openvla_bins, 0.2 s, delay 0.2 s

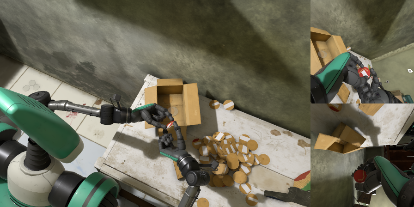R 54 87 1152, -22 -95 21, -51 29 81, 33, tips 15 14 124, 15 80 125, 6 44 74, -10 40 66, -21 39 59. L 42 69 1151, 81 51 -30, -58 59 -57, 17, tips 14 -25 125, 15 -70 126, 6 -44 67, -10 -41 60, -22 -41 55. Camera 1868, -2 -48 -88

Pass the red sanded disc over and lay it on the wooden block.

128 128 128 128 128 128 70 128 131 128 128 128 128 128 128 126 128 128 126 128 128 127 128 128 128 128 128 128 6 128 128 128 128 128 128 128 128 128 128 128 128 128 128 128
